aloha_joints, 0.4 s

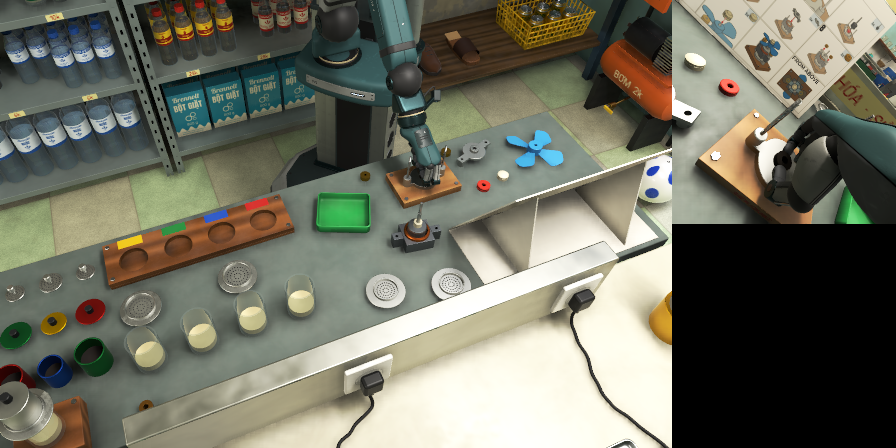R joints -46 15 123 5 0, 395 373 825, 0 0 -100, 69 73 0, 10, tips 18 29 106, 18 64 107, 7 43 70. Torso joints 471. Base. Camera 1288 557 1784, -56 -26 -79, -41 91 0
[-0.810, 0.259, 2.150, 0.088, -0.006, 0.10, 0.018, 0.029, 0.106, 0.018, 0.064, 0.107, 0.007, 0.043, 0.070, 0.471, 0.000, 0.000, 0.000]

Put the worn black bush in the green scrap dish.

[-0.810, 0.232, 2.142, 0.123, -0.006, 0.00, 0.018, 0.032, 0.105, 0.019, 0.059, 0.106, 0.007, 0.044, 0.065, 0.471, 0.000, 0.000, 0.000]
